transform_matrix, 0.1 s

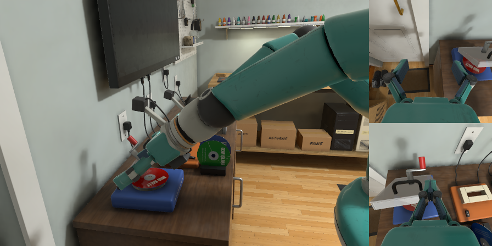R 732 -174 179, 83 -14 -53, -11 -99 9, 0. L 698 110 223, 79 -3 -61, -5 -100 -1, 96. Camera 479 544 490, 21 -92 -34, -98 -21 -4
right matrix: 0.540 -0.110 0.835 0.732 0.016 -0.990 -0.141 -0.174 0.842 0.090 -0.532 0.179; gripper: 0.000
left matrix: 0.613 -0.048 0.788 0.698 -0.035 -0.999 -0.034 0.110 0.789 -0.007 -0.614 0.223; gripper: 0.096

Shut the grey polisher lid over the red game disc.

right matrix: 0.576 -0.123 0.808 0.709 0.015 -0.987 -0.161 -0.176 0.817 0.105 -0.567 0.142
left matrix: 0.613 -0.048 0.789 0.698 -0.035 -0.999 -0.034 0.110 0.789 -0.007 -0.614 0.223
